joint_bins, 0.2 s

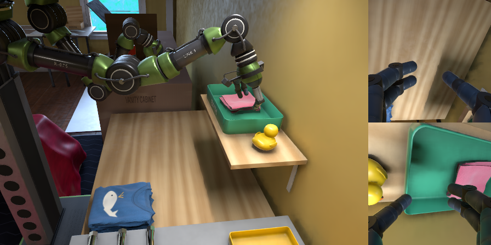R joints 9 71 50 -16 -93 -112, 838 -316 423, 26 32 -91, -31 92 24, 51, tips 0 -35 146, 12 34 146, -12 33 147. L joints -15 25 129 -19 -105 -167, 560 134 357, 21 0 -98, 96 18 20, 36, tips 0 27 146, 12 -26 147, -12 -26 147. Torso joints 629. Base. Camera 525 -1026 776, 12 85 -51, 99 -13 2

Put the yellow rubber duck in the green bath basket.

134 129 128 131 128 121 104 128 128 128 128 128 128 128 128 128 128 128 128 128 128 128 73 128 128 128 128 128 128 128 128 128 128 128 128 128
